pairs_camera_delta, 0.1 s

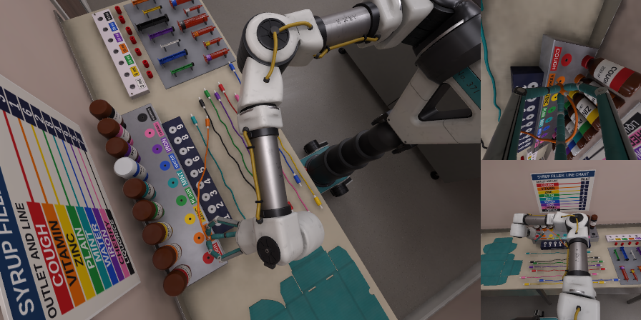R -83 221 637, -68 26 68, -72 -7 -69, 9, tips 0 -7 198, 12 7 199, -10 6 199. Base. Camera 784, 7 -26 -96

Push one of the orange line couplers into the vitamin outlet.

position x=-29 y=+3 z=-2 rotation rx=-0.2 ry=-0.2 rz=-0.1 grip=-4 thumb thumb_x=+0 thumb_y=+3 thumb_z=-1 index index_x=-22 index_y=-5 index_z=-9 middle middle_x=+21 middle_y=-4 middle_z=-8 | base forward=+0 left=+0 turn_left=+0.0
